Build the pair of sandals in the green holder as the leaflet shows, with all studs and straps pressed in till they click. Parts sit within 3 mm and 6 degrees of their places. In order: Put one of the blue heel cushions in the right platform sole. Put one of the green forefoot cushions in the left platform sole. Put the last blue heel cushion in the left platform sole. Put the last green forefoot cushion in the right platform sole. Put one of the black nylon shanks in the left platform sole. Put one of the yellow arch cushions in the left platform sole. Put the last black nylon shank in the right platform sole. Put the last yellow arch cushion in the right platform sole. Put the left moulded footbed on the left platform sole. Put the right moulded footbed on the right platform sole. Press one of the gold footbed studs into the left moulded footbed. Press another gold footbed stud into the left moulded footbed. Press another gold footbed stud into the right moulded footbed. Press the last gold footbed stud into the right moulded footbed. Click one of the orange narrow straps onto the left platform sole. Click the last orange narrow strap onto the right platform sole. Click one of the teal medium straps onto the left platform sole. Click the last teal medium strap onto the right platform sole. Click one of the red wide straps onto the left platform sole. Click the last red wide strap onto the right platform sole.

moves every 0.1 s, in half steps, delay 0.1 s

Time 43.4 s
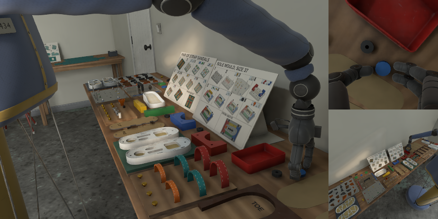C518 R591620442500600500557500582046t500465659i515533660m485533660e505484393

hold
R498500500
R498502500
R498504500
R498504502
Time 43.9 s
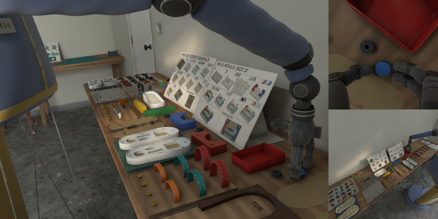C518 R591621441500600500557500582046t500465659i515533660m485533660e505485393

R498504502
R498504502
R496502501
R496502501
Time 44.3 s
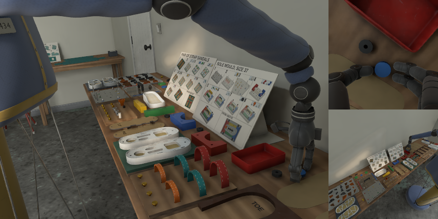C518 R592622442500600500557500582046t500465659i515533660m485533660e505486394

R498496500
hold
hold
hold
hold
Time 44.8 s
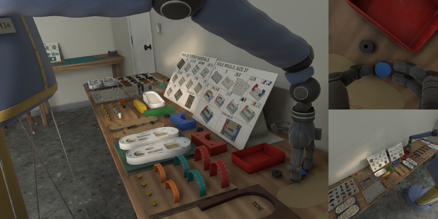C518 R592622441500600500557500582046t500465659i515533660m485533660e505486394

hold
R494490503t500504500i500495500m500495500
R494486503498500500500
R496488503i500495500m500495500
R496494503t500505500i500495500m500495500
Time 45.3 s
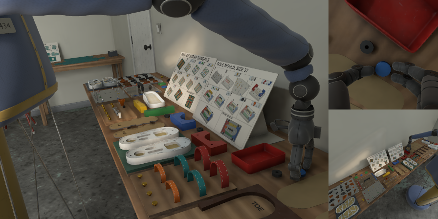C518 R591621442500600500557500582039t500468659i515529660m485529660e505485393

Ri500495500m500495500
Rt500504500i500495500m500495500
Rt500503500i500495500m500495500
Rt500498500i500495500m500500501
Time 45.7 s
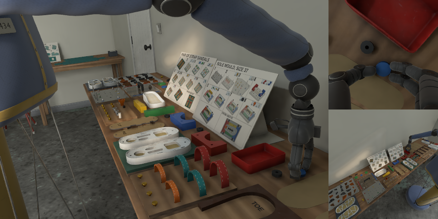C518 R591620442500600499557500582030t500472659i515524660m485524660e505485394

Rt500501499i500499499m500499499
Rt500505497i500497498m500496498
Rt500507497i500497498m500495498
Rt500505498m500496499
Rt500506497m500496498
Ri500496498m500495498
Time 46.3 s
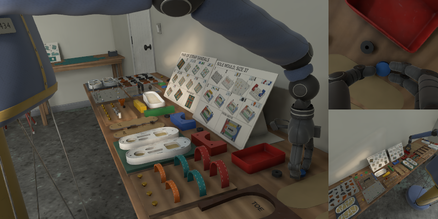C518 R591620442500600499557500582029t500472659i515523660m485524660e505485394

Rt500508497i500494498m500493498
hold
hold
R496498503m500493497
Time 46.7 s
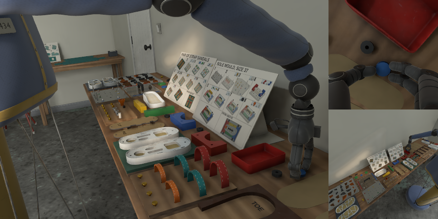C518 R591620442500600499557500582029t500472659i515523660m485523660e505485394

Rt500509496i500494497
Ri500493497
hold
Rm500492497
R498488502
R498474502
R496452503t500510496
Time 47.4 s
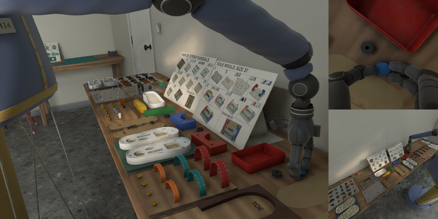C518 R591619442500600499557500582029t500472659i515523660m485523660e505484394

R491430504
R475418509m500492496
R450418515500500502500t500510495i500492497e495442462
R425436522e490446457
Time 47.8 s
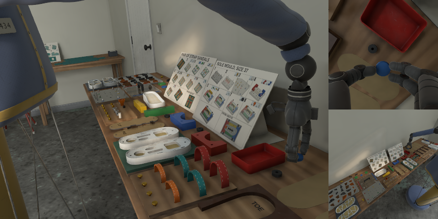C518 R587605443501600500557500582028t500472659i515523660m485523660e504475388

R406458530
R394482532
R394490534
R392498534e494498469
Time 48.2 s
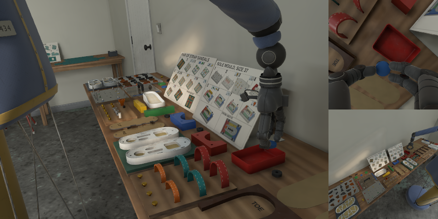C518 R568597448501600499557500582028t500472659i515523660m485523660e501465376

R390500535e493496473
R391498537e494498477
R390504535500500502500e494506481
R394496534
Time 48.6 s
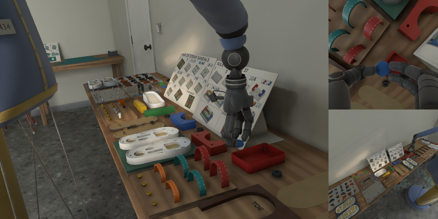C518 R545598455501600500557500582028t500472659i515523660m485523660e500464370

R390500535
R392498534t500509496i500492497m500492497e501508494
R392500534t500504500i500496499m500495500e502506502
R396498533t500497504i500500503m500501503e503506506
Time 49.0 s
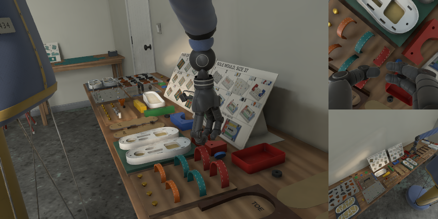C518 R523597462501600500557500582010t500482654i515514657m485515657e499465368

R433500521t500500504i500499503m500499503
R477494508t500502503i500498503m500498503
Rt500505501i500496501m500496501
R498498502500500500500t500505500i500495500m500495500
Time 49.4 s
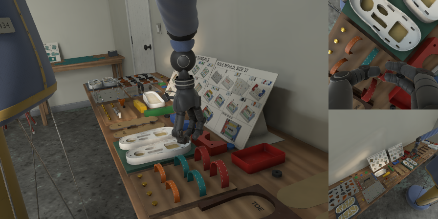C518 R511598465500600500557500582008t500483659i515513660m485513660e500465369

R498498502t500499500i500501500m500502500
R508496511500490500500t500490500i500513500m500512500
R524496522500476500500t500481502i500520500m500521500
R543498537500460500500t500482500i500520500m500519500
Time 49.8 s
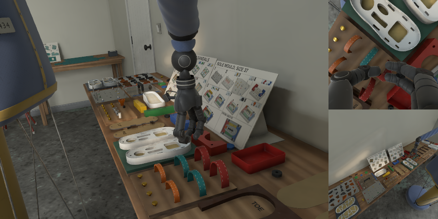C518 R513598466500600500552500585015t500480659i515517660m485517660e500465370

R560500548500446500500e513484561
R569498556500436500500e514482575
R574496561500430500500e513482581
R574496561500428498500
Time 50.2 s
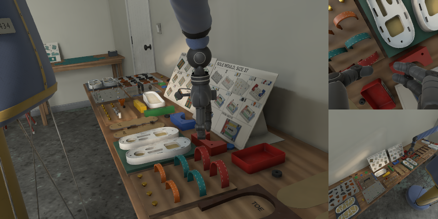C518 R528598478499600500507500600046t500465659i515533661m485533660e503461386

R576496561500428498500
R572506560500432498500
R569514556502440498500e506502586
R553526543502460498500
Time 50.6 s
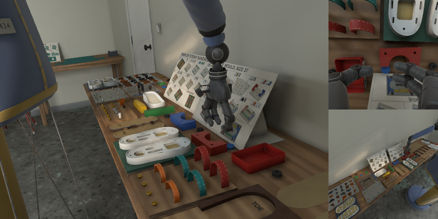C518 R542599489499600499463500593046t500465659i515533661m485533660e504459400

R531534525500482498500
R510538510
R503528504
R498516500
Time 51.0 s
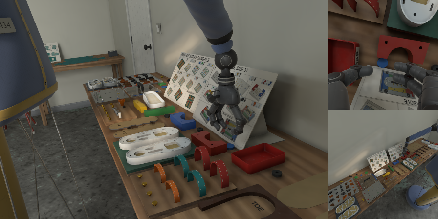C518 R548606494499600499451500587046t500465659i515533661m485533660e505463411

hold
hold
hold
hold
R498500502
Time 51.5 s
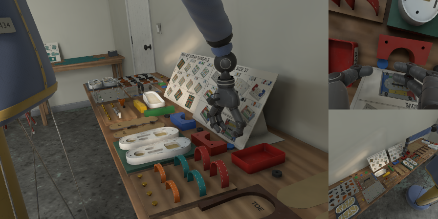C518 R548607494500600500452500588046t500465659i515533661m485533660e505464411

R501502504502500500500
R503504504
R502506502
R500506502
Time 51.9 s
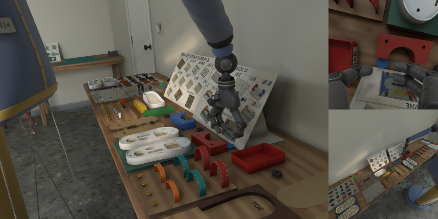C518 R549608494500600501452499588046t500465659i515533661m485533660e505465411

R498508502
R498508502
R498508502
R498508502
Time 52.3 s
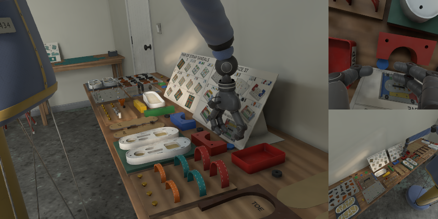C518 R549611494500600501452499588046t500465659i515533661m485533660e505467411

R498510502
R498510502
R496508501
R496508501
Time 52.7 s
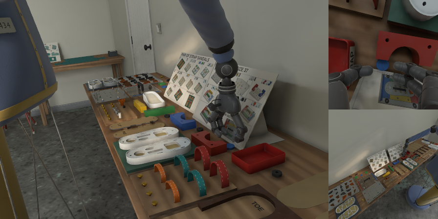C518 R549613494500600501452499588046t500465659i515533661m485533660e505469412

R498508500
R498508502
R498508502
R498508502
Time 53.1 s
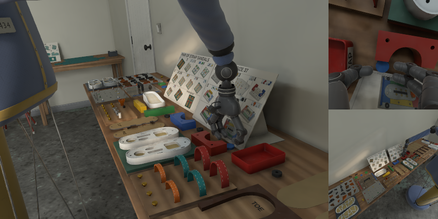C518 R549615494500600501452499588046t500465659i515533661m485533660e505470412

R498508502
R498508500
R498510500
R498510502
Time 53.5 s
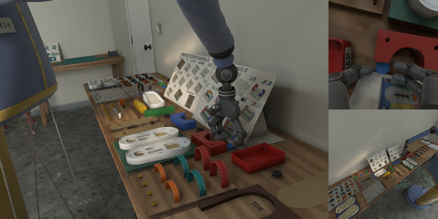C518 R549617494500600501452500588046t500465659i515533661m485533660e505472412

R498508502e500508510
R498508502
R498508502
R496510503
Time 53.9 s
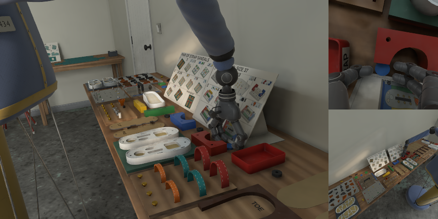C518 R549620494500600500452500588046t500465659i515533661m485533660e505473413

R500506500
R500506500
R498504500
R496504503
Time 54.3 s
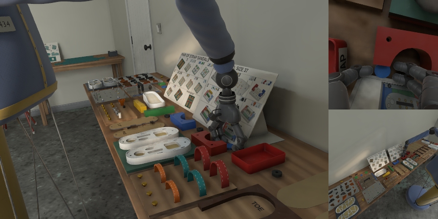C518 R549622494500600501452499588046t500465659i515533661m485533660e505475414

R498504502
R498498502
hold
R498498500
hold
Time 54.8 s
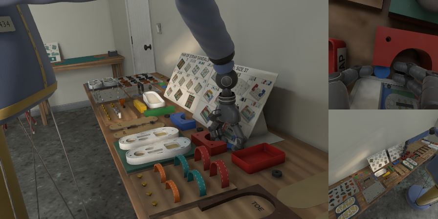C518 R549622494500600501452499588046t500465659i515533660m485533660e505475414

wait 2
R498492500i500498500m500498500
R498486500498500500500t500504500i500495500m500495500
R498486500i500495500
Ri500495500m500495500
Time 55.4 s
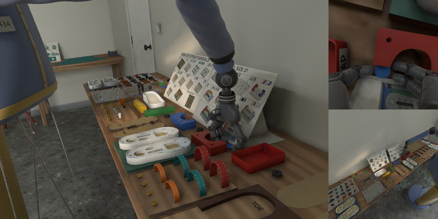C518 R549621494500600500452500588044t500465659i515532660m485531660e505474413

Rt500505500i500495500m500495500
Ri500495500m500495500
Rt500504500i500495500m500495500
Rt500503500i500495500m500495500
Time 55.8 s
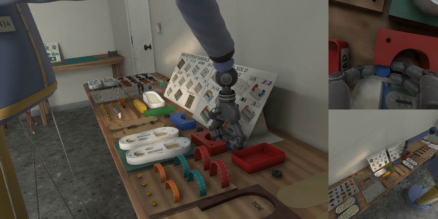C518 R549620494500600500452500588032t500471659i515525660m485525660e505474414

Rt500498500i500495500m500500499
Ri500495500m500500499
Rt500501499i500499500m500499499
Rt500506498i500498499m500496499
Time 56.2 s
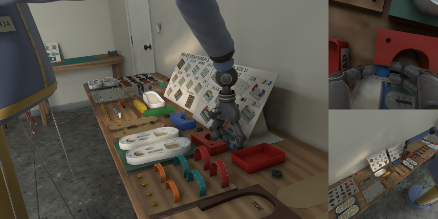C518 R549620494500600500452500588029t500470659i515520660m485524660e505474414

Rt500509497i500496497m500494498
hold
R498496500t500508497i500494497m500492498
R498482500
R498464502t500509496m500492497
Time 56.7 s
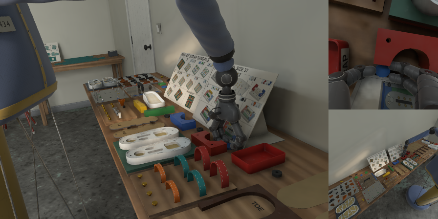C518 R549620494500600500452500588028t500472659i515520660m485524660e505474413

R494442501
R483428497
R458424494m500492496e496446470
R431432488t500510495i500493497m500491496e495446462
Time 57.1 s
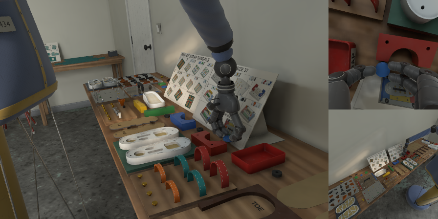C518 R548610493500600500452500588028t500472659i515520660m485524661e505467410

R408454485t500511495e495460460
R395478483
R391494482
R390498480m500490496e497500464
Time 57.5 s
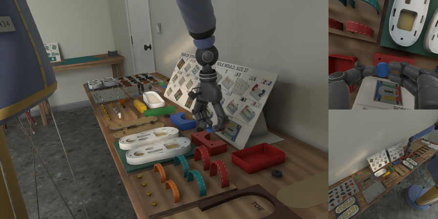C518 R530600490501600500452500588028t500472660i515520660m485524661e504457401

R389500482e497496472
R389498482
R391498482
R391498482e499504484
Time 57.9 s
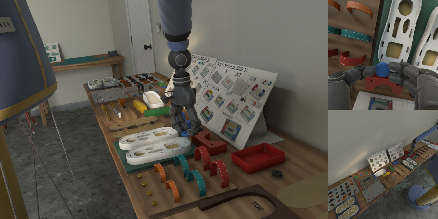C518 R507600485501600500452500588028t500472660i515520660m485524661e503456394

R389500482e500506490
R391500482e501508494
R393502481e502514498
R399506482e504518497
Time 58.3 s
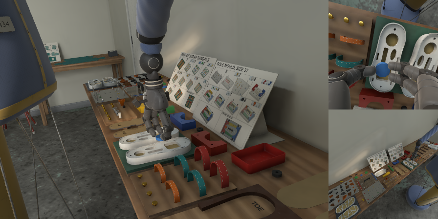C518 R484600481501600500452500588028t500472660i515520660m485524661e503457392

R421520488e505530503
R448532493e505532507
R473532497
R490524500
